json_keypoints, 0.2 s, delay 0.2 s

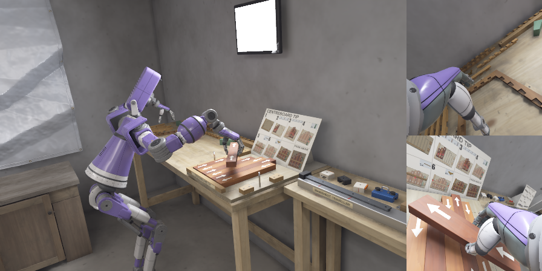R 410 -583 142, 0 1 -100, 78 -62 -1, 42, tips 15 18 125, 21 74 125, 4 75 125, -12 75 122. L 438 343 152, 0 0 -100, -100 0 0, 96, tips 15 12 123, 21 -106 124, 4 -106 125, -13 -107 122. Base. Camera -442 -1888 703, 45 85 -28, 87 -49 -10
{"right": {"points": [410.1, -584.3, 262.4, 386.2, -563.9, 142.6, 434.4, -602.2, 142.2], "thumb": [14.7, 18.2, 124.6], "index": [21.0, 74.5, 125.5], "middle": [4.0, 75.0, 125.2], "ring": [-12.1, 75.0, 121.6]}, "left": {"points": [438.2, 342.6, 271.6, 380.1, 342.6, 151.7, 496.1, 342.5, 151.6], "thumb": [15.1, 12.0, 123.1], "index": [21.1, -105.7, 124.2], "middle": [4.0, -106.2, 125.3], "ring": [-12.5, -106.9, 121.6]}, "base": [0.0, 0.0, 0.000]}

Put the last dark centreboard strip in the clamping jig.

{"right": {"points": [411.4, -668.2, 262.8, 403.0, -646.0, 142.9, 419.4, -689.4, 142.7], "thumb": [14.6, 43.4, 118.5], "index": [20.6, 60.5, 122.5], "middle": [4.3, 68.0, 123.2], "ring": [-12.5, 71.1, 121.0]}, "left": {"points": [438.2, 342.7, 271.5, 380.1, 342.7, 151.6, 496.1, 342.6, 151.5]}, "base": [0.0, 0.1, 0.000]}
